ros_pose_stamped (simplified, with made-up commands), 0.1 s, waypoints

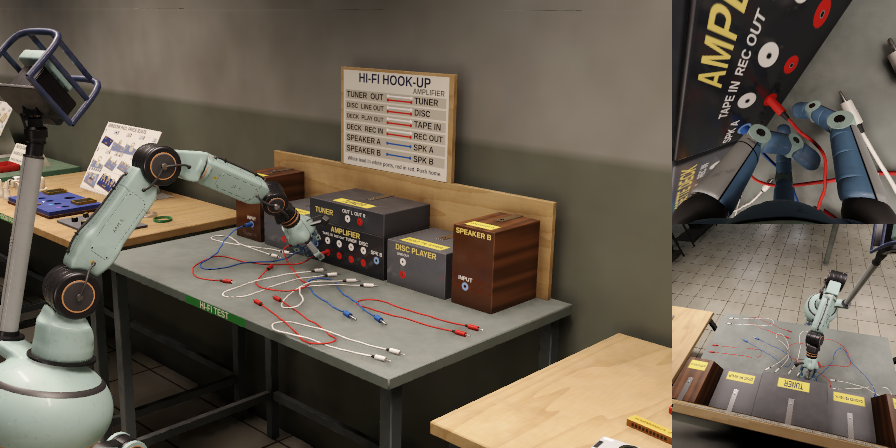R 704 -97 44, 67 1 -74, -74 -2 -67, 29, tips 0 28 100, 17 10 147, -17 9 146. Base. Camera -935 -1950 745, 66 71 -24, 73 -68 0
pose: {position: {x: 0.7039, y: -0.0972, z: 0.0437}, orientation: {x: -0.668, y: 0.652, z: -0.253, w: 0.256}}
gripper: {position: 0.0285}
thumb: {thumb_x: 0.0000, thumb_y: 0.0281, thumb_z: 0.0999}
index: {index_x: 0.0170, index_y: 0.0095, index_z: 0.1466}
middle: {middle_x: -0.0168, middle_y: 0.0093, middle_z: 0.1465}
base: {forward: 0.0000, left: 0.0000, turn_left: 0.000}

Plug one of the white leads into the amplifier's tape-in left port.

pose: {position: {x: 0.6687, y: -0.1032, z: 0.0656}, orientation: {x: -0.668, y: 0.652, z: -0.253, w: 0.256}}
gripper: {position: 0.0280}
thumb: {thumb_x: 0.0000, thumb_y: 0.0279, thumb_z: 0.0997}
index: {index_x: 0.0175, index_y: 0.0092, index_z: 0.1464}
middle: {middle_x: -0.0164, middle_y: 0.0092, middle_z: 0.1466}
base: {forward: 0.0003, left: 0.0000, turn_left: -0.001}
